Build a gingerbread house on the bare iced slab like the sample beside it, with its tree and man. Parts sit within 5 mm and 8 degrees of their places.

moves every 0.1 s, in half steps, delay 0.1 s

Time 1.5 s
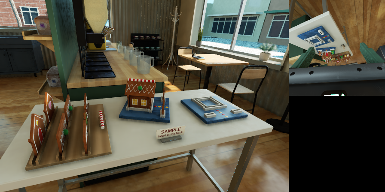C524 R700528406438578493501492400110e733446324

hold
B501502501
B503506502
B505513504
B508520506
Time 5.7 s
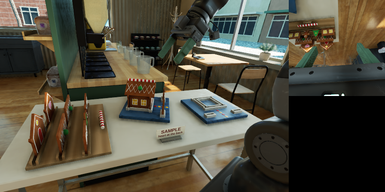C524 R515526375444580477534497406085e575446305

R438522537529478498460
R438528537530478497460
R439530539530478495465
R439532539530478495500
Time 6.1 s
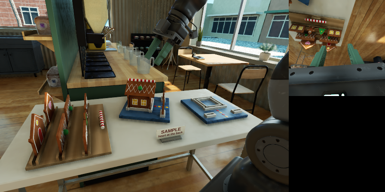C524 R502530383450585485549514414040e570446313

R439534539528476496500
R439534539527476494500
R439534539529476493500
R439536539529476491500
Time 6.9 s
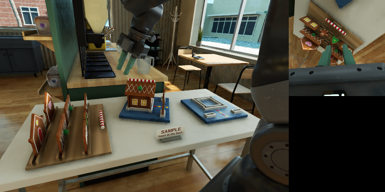C524 R474547401463592507579536451027e546451333

R441536539524474489500
R439536539524476489500
R439534539524476489500
R440534537523474487500
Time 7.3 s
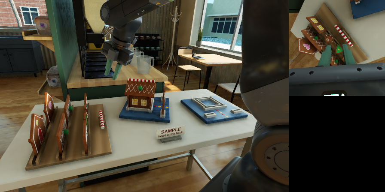C524 R462554409468593515589536470027e536456338

R440536537525474484500
R441538539525476484500
R442538538523476485500
R442538538520474484500
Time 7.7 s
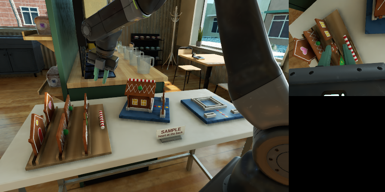C524 R449562417475593526596528493027e522464344

R441540539522474483500
R439544539522476483500
R441546539520476482500
R444550536518476482500
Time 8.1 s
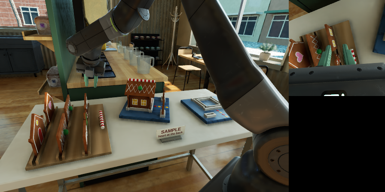C524 R434572427482591537598513517027e505479351

R453552531516480485500
R470546519512486490500
R488534510
R499518502502498499500
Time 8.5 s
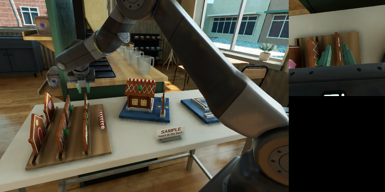C524 R425583432486589544595500530027e496489354

hold
hold
hold
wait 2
R506496498
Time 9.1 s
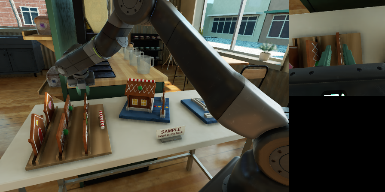C524 R425584432486589544595500531027e496490354

hold
hold
hold
R505510503500502500500
R505522503
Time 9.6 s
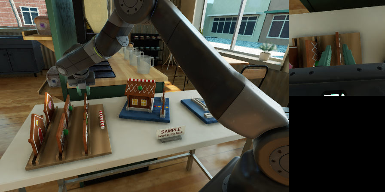C524 R425584432486589544595500531027e496489354

R505534503
R504538501
R502532499
R502524499
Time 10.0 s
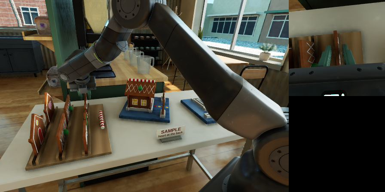C524 R426591433486589544595500530027e495492356

hold
hold
hold
hold
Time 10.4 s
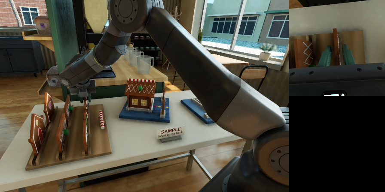C524 R426594433486589544595500530027e494494356

R502500499500500500480
hold
hold
hold
hold
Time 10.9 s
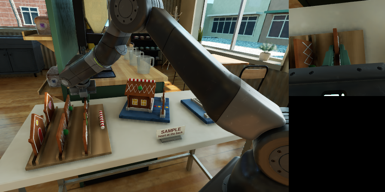C524 R426595433486589544595500530007e494494356

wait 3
R502478499
R504454499
R504424499
R506404500
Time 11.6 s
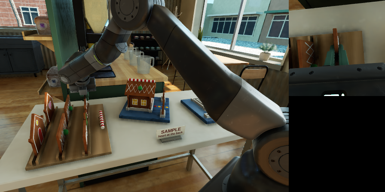C524 R426589433486589544595500530007e496490355

R515396502
R528400504
R547410509
R562420511
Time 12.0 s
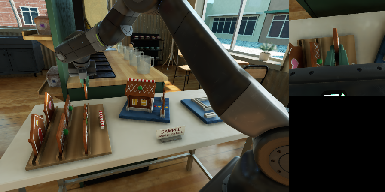C524 R430568433486589544595500530007e504480352

R581432513
R594442514
R603456517
R608466518
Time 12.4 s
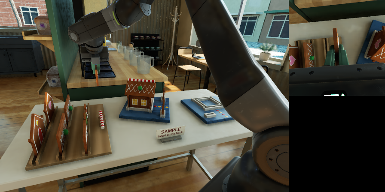C524 R447554436486589544595500530007e518468349

R610476519
R611482517
R611488517
R611494517
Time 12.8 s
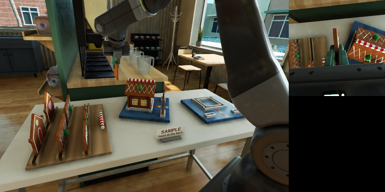C524 R470550440486589544595500530007e532460347

R611498517
R612500519
R612502519
R612502519
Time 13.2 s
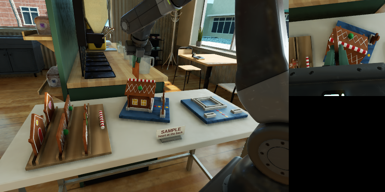C524 R494550444486589544595500530007e544456346

R611502517
R611502517
R613502516
R611500517
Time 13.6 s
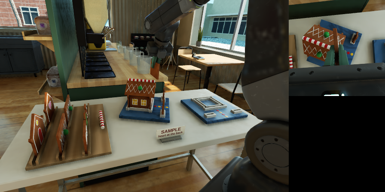C524 R518551448486589544595500530007e553453346

R611502517
R611502517
R611502517
R610504517
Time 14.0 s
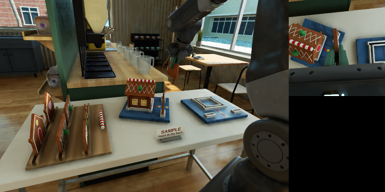C524 R542551452486589544595500530007e561453347

R610506517
R611508517
R611510515
R609514516
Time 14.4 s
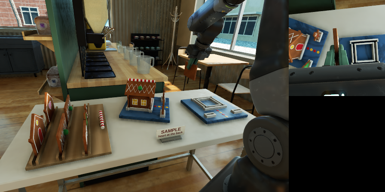C524 R562553456486589544595500530007e566453350

R607520516
R607526516
R605536517
R598544515
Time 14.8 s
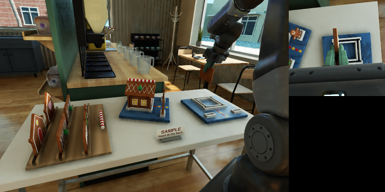C524 R588558460486589544595500530007e576457359

R588560514
R574574511
R550586506
R526588503
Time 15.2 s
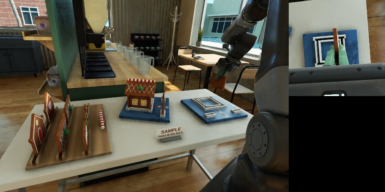C524 R605570463486589544595500530007e583463368

R510572499
R501548498
R499520496
hold
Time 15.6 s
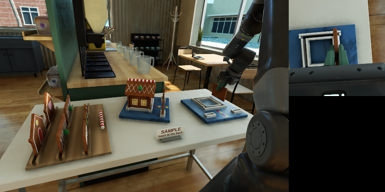C524 R609586463486589544595500530007e587469376

hold
R499498498
hold
R497498497
R495498497
hold
